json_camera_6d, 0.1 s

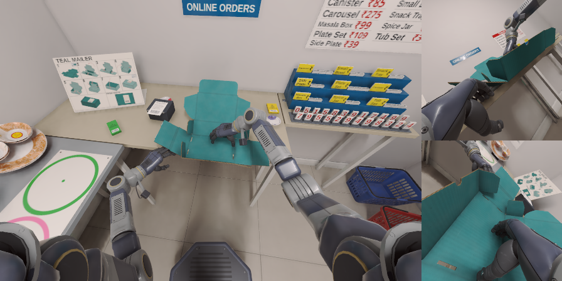R 61 13 779, 1 55 84, -97 -19 14, 90, tips 14 -7 124, 20 98 125, 4 98 125, -13 99 122, -28 99 105. L -201 95 754, 46 3 89, -44 88 19, 57, tips 15 -11 125, 21 -83 126, 4 -84 125, -12 -84 122, -27 -86 109. Base. Head 0 50. Camera 1470, 0 -64 -77
{"right": {"position": [0.061, 0.013, 0.779], "rotation": [-0.230, 0.815, -0.532, -0.973, -0.187, 0.136], "gripper": 0.090, "thumb": [0.014, -0.007, 0.124], "index": [0.020, 0.098, 0.125], "middle": [0.004, 0.098, 0.125], "ring": [-0.013, 0.099, 0.122], "little": [-0.028, 0.099, 0.105]}, "left": {"position": [-0.201, 0.095, 0.754], "rotation": [0.775, 0.479, -0.413, -0.439, 0.877, 0.195], "gripper": 0.057, "thumb": [0.015, -0.011, 0.125], "index": [0.021, -0.083, 0.126], "middle": [0.004, -0.084, 0.125], "ring": [-0.012, -0.084, 0.122], "little": [-0.027, -0.086, 0.109]}, "base": [0.000, 0.000, 0.000], "head": [-0.002, 0.874]}

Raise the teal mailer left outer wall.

{"right": {"position": [0.063, 0.026, 0.791], "rotation": [-0.227, 0.809, -0.542, -0.974, -0.175, 0.146], "gripper": 0.086, "thumb": [0.015, -0.003, 0.125], "index": [0.021, 0.097, 0.126], "middle": [0.004, 0.098, 0.125], "ring": [-0.012, 0.099, 0.122], "little": [-0.028, 0.099, 0.106]}, "left": {"position": [-0.206, 0.082, 0.737], "rotation": [0.760, 0.495, -0.421, -0.457, 0.868, 0.194], "gripper": 0.072, "thumb": [0.015, -0.004, 0.125], "index": [0.021, -0.089, 0.126], "middle": [0.004, -0.095, 0.124], "ring": [-0.012, -0.089, 0.122], "little": [-0.027, -0.090, 0.109]}, "base": [0.000, 0.000, 0.000], "head": [-0.001, 0.874]}
